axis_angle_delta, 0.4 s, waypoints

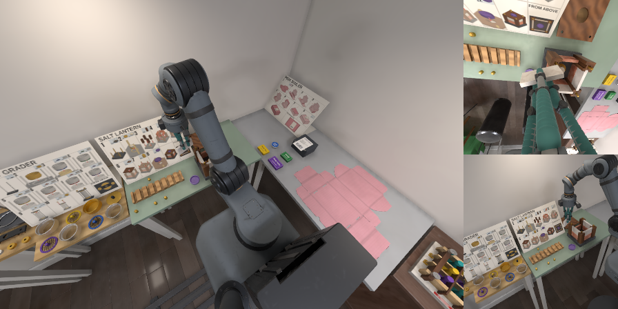R 570 71 220, 1 1 -100, 77 -64 0, 20. Base. Camera 3 131 840, 50 -31 -81, -52 -85 0

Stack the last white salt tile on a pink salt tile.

position: 0.7 -9.2 0.5; rotation: -0.02 0.02 -1.00 16.4; gripper: 1.1
